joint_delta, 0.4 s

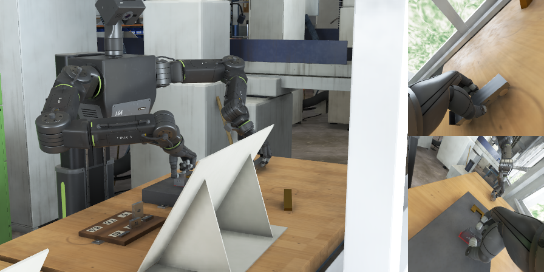R joints 57 55 -62 103 105 -70 -57, 454 -160 65, -1 5 -100, -10 99 6, 11, tips 15 23 90, 14 56 91, 6 36 58, -8 34 50, -18 34 45. L joints 96 64 -122 124 36 -62 92, 476 260 26, 0 0 -100, -98 -20 0, 22, tips 12 -20 105, 18 -55 106, 3 -55 106, -10 -55 103, -23 -61 92. Torso joints 743. Base. Camera 1479 -1513 525, -56 81 -19, 82 57 -1

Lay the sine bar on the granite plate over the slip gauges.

R500500500500500500500501t500500500i500500500m500500504r500500504l500499503 L499501500501499500500483t503470488i499519493m500507496r501508499l500510500
